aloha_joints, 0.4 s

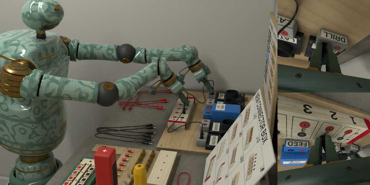R joints 85 -9 -65 53 65 -84 57, 679 101 60, 53 23 -82, -41 91 -1, 9. L joints 92 7 -38 18 57 -73 22, 802 255 58, 53 -2 -85, 4 100 0, 10. Torso joints 241. Base. Camera 640 -1321 625, -11 93 -34, 99 10 -3
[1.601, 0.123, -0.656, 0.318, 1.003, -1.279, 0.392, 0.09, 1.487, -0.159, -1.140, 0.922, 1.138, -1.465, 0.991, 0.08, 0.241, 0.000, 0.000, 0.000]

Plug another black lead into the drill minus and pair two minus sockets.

[1.534, 0.181, -0.646, 0.520, 1.007, -1.382, 0.499, 0.00, 1.489, -0.145, -1.129, 0.959, 1.151, -1.488, 1.007, 0.00, 0.240, 0.000, 0.000, 0.000]
